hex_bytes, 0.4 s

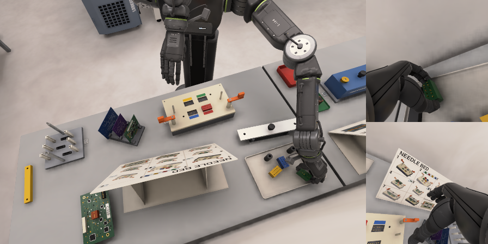R -41 451 421, 0 100 0, -22 0 -98, 81, tips 13 -10 103, 18 89 104, 3 90 105, -11 90 102, -24 88 86. L 423 767 155, 0 100 0, -70 0 71, 41, tips 13 -11 105, 20 -65 105, 5 -65 105, -8 -33 55, -18 -33 50. Base. Camera 794, -6 89 46, 100 7 0

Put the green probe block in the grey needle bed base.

800800800800800800000800800800800800800800800800800800800800800800800800800800800800B268017747E67FC84F7FB8018537ED8018027D680B7FF7E4800800800
